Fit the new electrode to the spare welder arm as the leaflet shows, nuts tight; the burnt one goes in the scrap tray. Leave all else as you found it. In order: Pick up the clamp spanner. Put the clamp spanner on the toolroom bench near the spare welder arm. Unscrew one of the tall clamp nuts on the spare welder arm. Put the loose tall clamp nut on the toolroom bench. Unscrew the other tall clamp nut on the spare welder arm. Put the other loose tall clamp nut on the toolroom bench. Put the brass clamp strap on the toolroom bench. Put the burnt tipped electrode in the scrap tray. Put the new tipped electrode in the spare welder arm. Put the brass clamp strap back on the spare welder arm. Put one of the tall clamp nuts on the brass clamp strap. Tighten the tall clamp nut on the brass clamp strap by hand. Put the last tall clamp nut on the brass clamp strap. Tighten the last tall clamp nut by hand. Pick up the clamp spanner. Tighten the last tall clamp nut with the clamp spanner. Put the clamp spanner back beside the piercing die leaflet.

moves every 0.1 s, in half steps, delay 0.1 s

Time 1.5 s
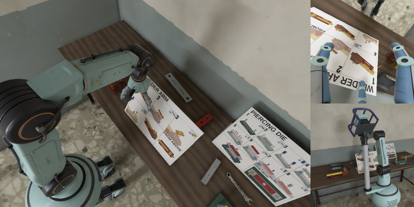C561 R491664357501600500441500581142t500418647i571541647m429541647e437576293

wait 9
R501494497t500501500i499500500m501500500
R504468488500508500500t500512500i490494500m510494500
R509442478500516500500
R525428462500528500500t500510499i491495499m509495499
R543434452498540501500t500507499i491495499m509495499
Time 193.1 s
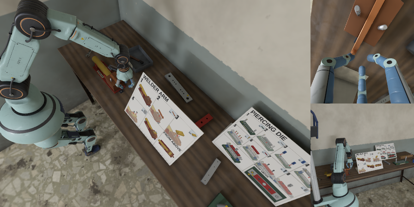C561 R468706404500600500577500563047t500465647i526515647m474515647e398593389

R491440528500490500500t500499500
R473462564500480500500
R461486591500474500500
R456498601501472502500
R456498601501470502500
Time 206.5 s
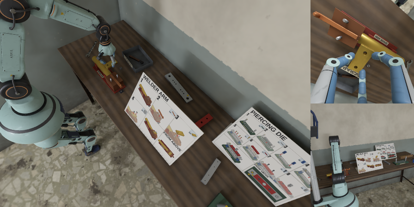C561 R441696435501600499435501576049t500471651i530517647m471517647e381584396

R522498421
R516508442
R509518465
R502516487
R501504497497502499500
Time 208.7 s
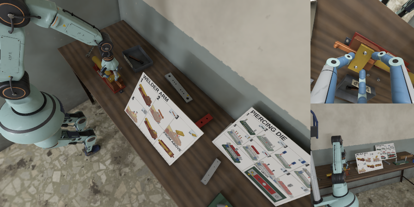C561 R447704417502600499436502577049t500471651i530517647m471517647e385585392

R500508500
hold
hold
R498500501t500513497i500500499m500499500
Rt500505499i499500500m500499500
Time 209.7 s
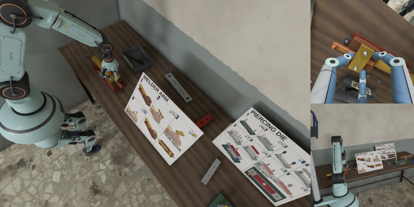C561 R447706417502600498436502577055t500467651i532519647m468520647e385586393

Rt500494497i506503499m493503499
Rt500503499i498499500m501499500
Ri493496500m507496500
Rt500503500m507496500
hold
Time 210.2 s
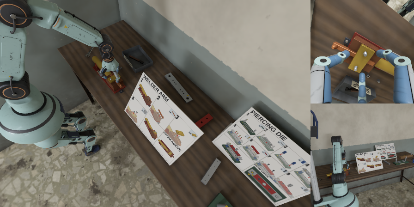C561 R447706417502600498436502577071t500458647i538522647m461522647e386586393

Ri498499500
R500496500t500505500i496498500m504498500
R500476500t500513500i490494500m510494500
R501454504501500502500t500513500i490494500m510494500
R503452527t500513500i490494500m510494500
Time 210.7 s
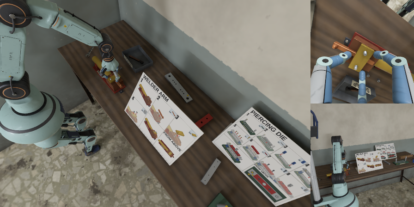C561 R447702417502600499436502577053t500467647i530517647m470517647e383584391

R508466556500502500500t500506500i490494500m510495500
R513484582500504500500t500506500i495498500m504498500
R516498598501506502500i495497500m504498500
R517512602t500505499i496498499m504498499
R515526596502504499500t500501500i498499500m503498500
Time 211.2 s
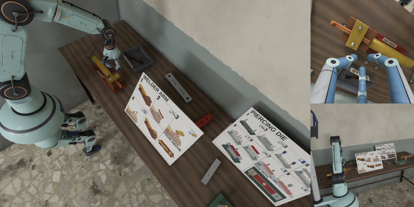C561 R449696434501600499438502578031t500478647i521512647m479512647e385587397

R511552578502506499500
R508576556503506501500t500499500
R506582532503506501500
R504574511
R500544500
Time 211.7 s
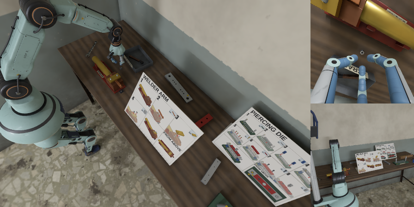C561 R452713453499600499442501582026t500479647i519511647m482510647e396601411

hold
hold
R500500500
hold
hold
hold
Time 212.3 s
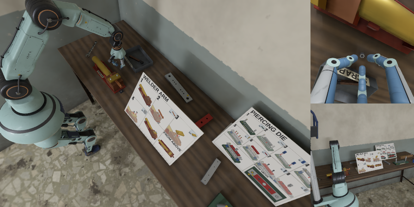C561 R452717452500600500442500582026t500479647i519511647m482510647e397601411

R500520500
R501538502502498499500
R501542502
R500532500
R500518500
hold
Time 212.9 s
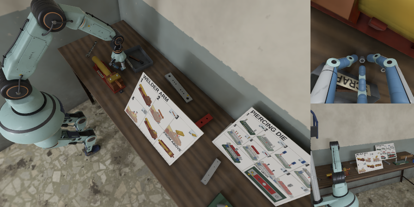C561 R452725453500600500441500581026t500479647i519511647m482510647e399605413

R500500500
hold
Rt500505500i496497500m504498500
hold
Rt500505500i495497500m504498500
Rt500505500i495497500m505497500
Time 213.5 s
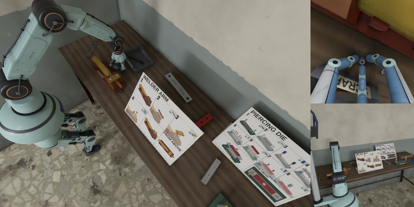C561 R452725453500600500442500581020t500482647i516509647m484509647e400605413

Rt500505500i495497500
Rt500505500i495497500m505497500
Rt500505500i495497500m505497500
Rt500503498i496498497m504498497
Rt500506496i491495494m509495494
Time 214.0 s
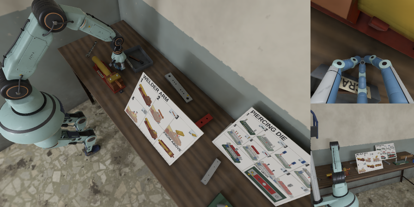C561 R452725453500600500442500581010t500488648i512506648m489507648e400605413

Rt500510494i487493491m513493491
R500496500
R500468500500496500500m512493493
R500438500500490500500
R499414498500484500500
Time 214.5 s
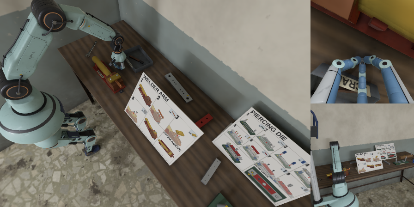C561 R452723453500600500441500580008t500488646i511506646m490506646e399604412

R501402496498476501500
R501404477498460501500
R501418451500444500500
R500450424501430502500
R500478405501422502500
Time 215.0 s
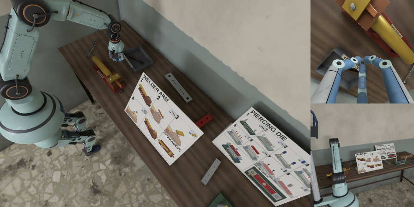C561 R452697445501600501415500553008t500488646i511506646m489506646e389590401

R501496396500418500500
R501502401500424500500
R498514425498442501500
R499524454498464501500
R499518479498482501500
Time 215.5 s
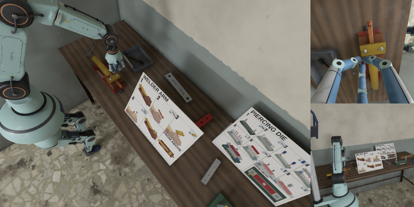C561 R452697423500600501400500495008t500488646i511506646m489506646e386586393

hold
R500500500
R501500502499500498500
hold
R500500500
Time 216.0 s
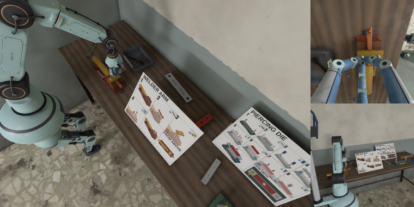C561 R452699420500600500401500487008t500488646i511506646m489506646e387586393

hold
hold
R500502500
R502506499i489493493
R502510499
R500510500
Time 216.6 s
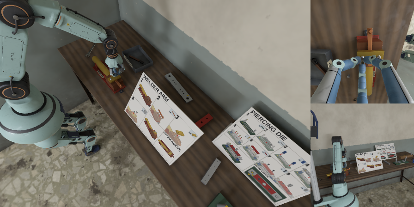C561 R452701420500600500401500487008t500488646i511506646m489506646e387587393

R500510500
R500510500
R500508500
hold
R500500500
hold
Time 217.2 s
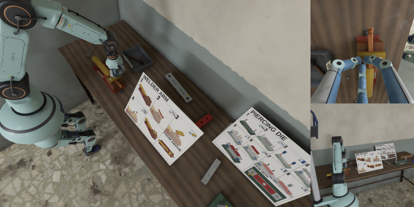C561 R452702420500600500401500487008t500489646i511506646m490506646e388587393

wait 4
R500500500500520500500
R500502500500560500500
R500502500500592500500
R500502500500606500500
R500502500500606500500
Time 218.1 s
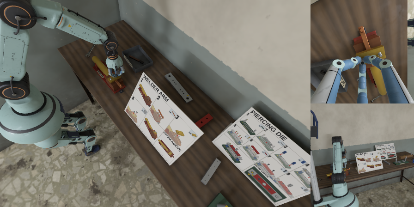C561 R452702420501600500404500526008t500489646i511505646m490506646e388587393

R500502500500608500500
R500502500498606501500
R500502500498604501500i488494494m510492494
R500502500500606500500
R500502500500606500500
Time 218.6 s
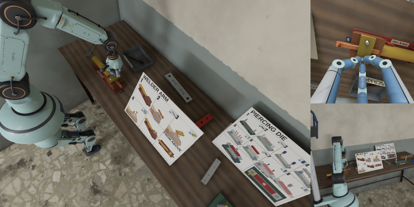C561 R452702420500600500479501598008t500489646i511505646m490506646e388587393

R500502500500606500500
R501502502500606500500
R501502502500606500500
R501502502500606500500
R502502499500606500500
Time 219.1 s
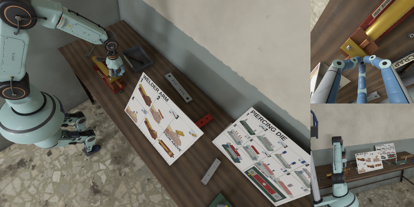C561 R452703420500600500563500578008t500488646i511506646m489506646e388587393

R502500499500606500500
R502502499500606500500
R502502499500608500500
R501502502498606501500
R501502502498606501500
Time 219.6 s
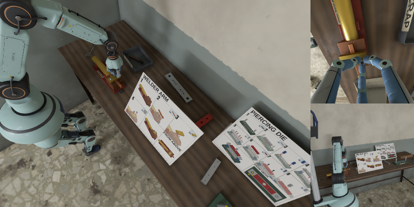C561 R452703420500600500598500479008t500488646i511505646m490506646e389587393

R502502499499606498500
R502500499499606498500
R500500500500606500500
R502502499500606500500
R502502499498606501500
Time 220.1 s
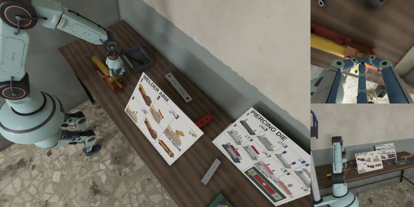C561 R452703420500600500536501407008t500488646i511505646m489506646e388587393

R500502500497604499500
R500502500499606498500
R500502500500606500500
R500502500500586500500
R500502500500546500500
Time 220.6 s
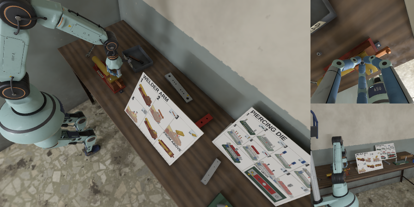C561 R452703420500600501450500413008t500488646i510506646m489506646e388587393

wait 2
Rt500508496i491496495m509495495
Rt500503498i496498498m504498498
Rt500499500i501500500m499500500
Rt500497500i502501500m497501500
Rt500495500i504502500m496502500
hold
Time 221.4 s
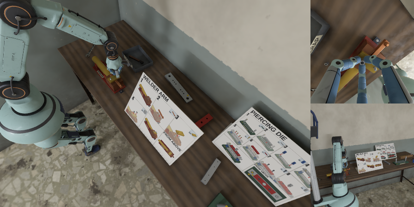C561 R452703420500600501434501425011t500486646i512506647m488507647e388587393

Ri503502500
Rm499501500
R500498500500494500500t500499500
R500500500500456500500
R500500500500412500500
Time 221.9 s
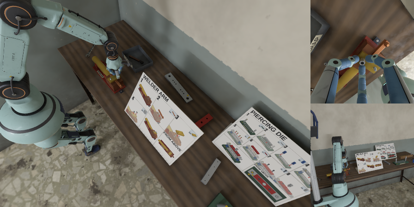C561 R452703420500600501438500421019t500482646i516509646m485508646e388587393

R500500500500390500500
R500500500500386500500
R500500500500384500500
R502500499500384500500
R502500499501382502500
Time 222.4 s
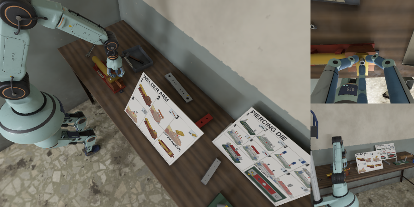C561 R452703420500600500535500406020t500482646i516509646m485509646e388587393

R500500500501382502500
R500500500503384501500
R500500500502384499500
R500500500500384500500
R500500500500382500500
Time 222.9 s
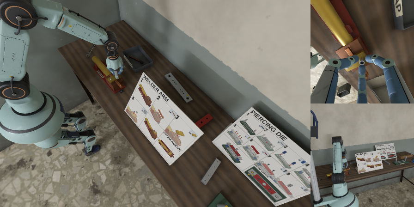C561 R452703420500600500597500478020t500482646i516509646m485509646e388587393

R500500500501384502500
R500500500501384502500
R500500500500384500500
R500500500502384499500
R500500500502384499500
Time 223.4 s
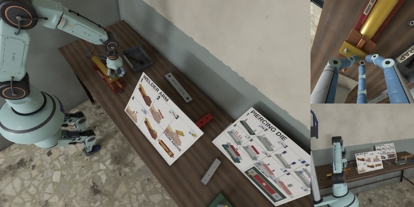C561 R452703420500600500564500576020t500482646i516509646m485509646e388587393

R500500500500384500500
R500500500500384500500
R500500500500382500500
R500500500500384500500
R500500500500384500500
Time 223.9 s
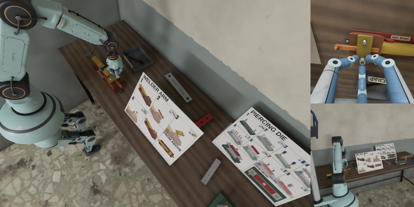C561 R452703420500600500452500588020t500482646i516509646m485509646e388587393

R500500500500382500500
R500500500500388500500
R500500500500426500500
hold
R500500500500496500500
